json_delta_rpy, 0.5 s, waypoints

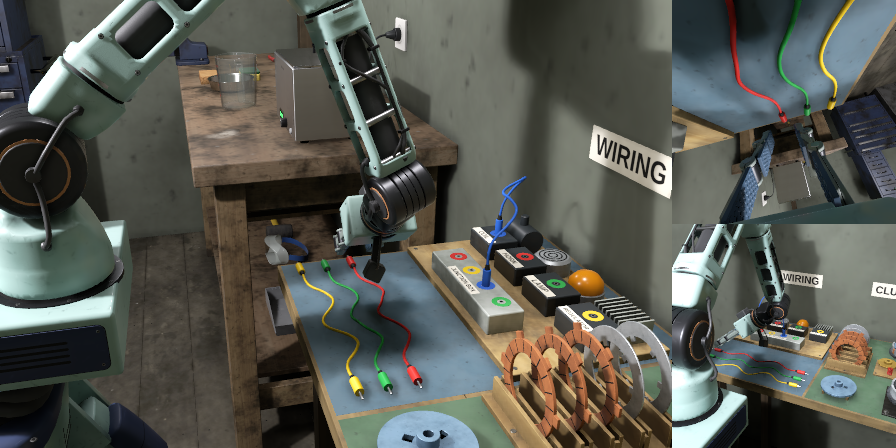R 451 209 50, 1 79 -61, -100 1 0, 38. Base. Camera 190 -764 516, 21 90 -39, 97 -23 -1

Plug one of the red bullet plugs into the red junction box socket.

{"arm": {"position": {"x": -3.2, "y": 5.9, "z": -28.4}, "rotation": {"roll": -0.1, "pitch": 0.0, "yaw": 0.0}, "grip": 0.17}}
